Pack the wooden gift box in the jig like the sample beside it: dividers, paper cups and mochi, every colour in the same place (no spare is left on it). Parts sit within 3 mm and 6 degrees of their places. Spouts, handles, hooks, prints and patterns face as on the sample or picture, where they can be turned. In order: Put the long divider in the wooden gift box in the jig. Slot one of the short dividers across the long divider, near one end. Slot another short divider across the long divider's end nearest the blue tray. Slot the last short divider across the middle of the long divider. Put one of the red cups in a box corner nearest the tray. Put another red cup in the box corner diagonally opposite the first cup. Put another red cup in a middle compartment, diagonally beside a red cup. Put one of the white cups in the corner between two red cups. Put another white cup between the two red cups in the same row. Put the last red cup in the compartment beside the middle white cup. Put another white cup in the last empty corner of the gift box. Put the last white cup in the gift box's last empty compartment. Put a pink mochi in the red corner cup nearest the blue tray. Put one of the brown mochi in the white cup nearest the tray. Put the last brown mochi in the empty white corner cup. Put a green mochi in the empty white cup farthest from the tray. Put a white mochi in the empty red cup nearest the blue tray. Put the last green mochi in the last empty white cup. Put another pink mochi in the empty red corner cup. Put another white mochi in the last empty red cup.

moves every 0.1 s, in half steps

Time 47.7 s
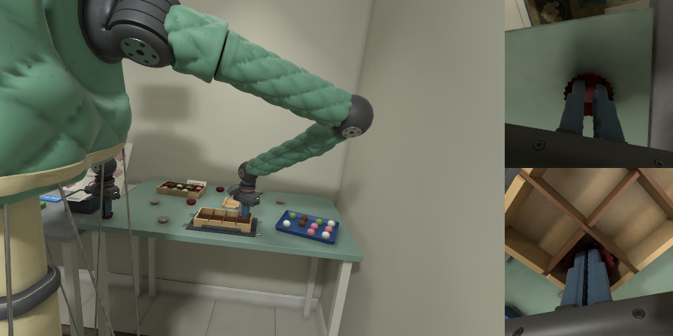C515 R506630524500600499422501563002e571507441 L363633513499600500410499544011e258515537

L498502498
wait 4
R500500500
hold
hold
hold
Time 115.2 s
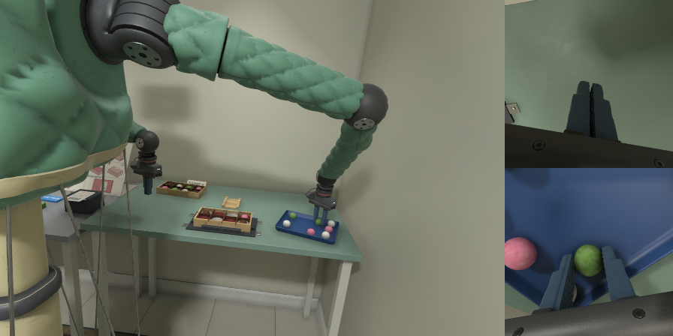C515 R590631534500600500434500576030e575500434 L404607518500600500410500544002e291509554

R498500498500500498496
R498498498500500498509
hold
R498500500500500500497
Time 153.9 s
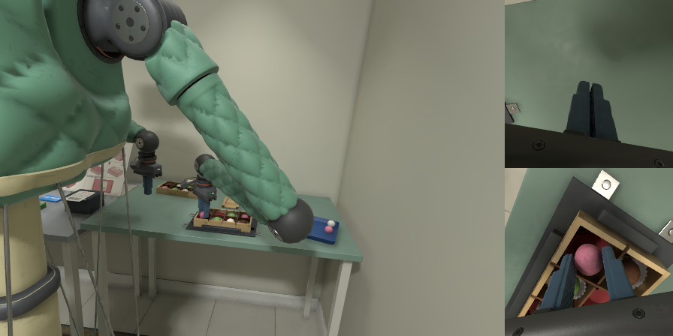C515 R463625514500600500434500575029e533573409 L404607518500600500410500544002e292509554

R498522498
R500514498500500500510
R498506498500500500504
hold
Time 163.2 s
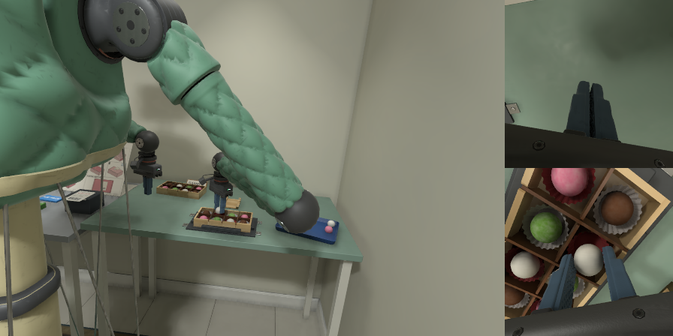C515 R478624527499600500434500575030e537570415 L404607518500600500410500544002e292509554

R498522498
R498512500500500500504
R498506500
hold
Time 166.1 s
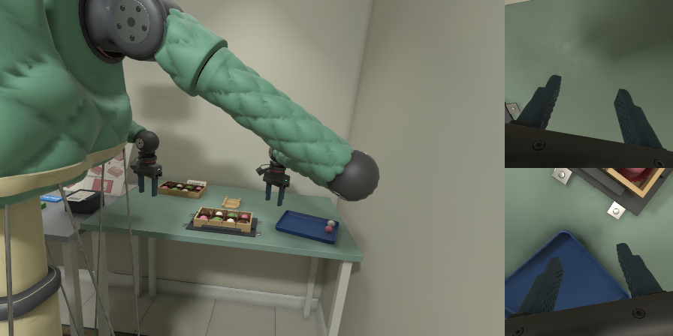C515 R535607523499600500434500575059e562539400 L404607518500600501410499544060e292509554

hold
hold
hold
hold
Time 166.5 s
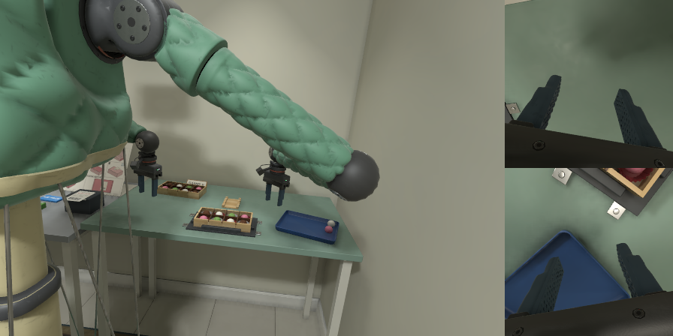C515 R535607523499600500434500575059e562539400 L404607518500600501410499544060e292509554

done
